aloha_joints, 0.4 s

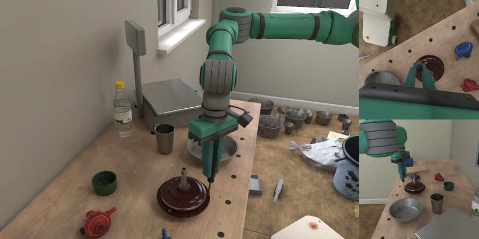R joints -52 91 -96 90 -89 85 -45, 21 635 132, 0 0 -100, -12 99 0, 17. Camera -455 1011 637, 75 -43 -50, -50 -87 1
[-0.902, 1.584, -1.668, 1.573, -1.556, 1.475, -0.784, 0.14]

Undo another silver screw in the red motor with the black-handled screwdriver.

[-0.906, 1.577, -1.661, 1.562, -1.560, 1.481, 0.073, 0.06]
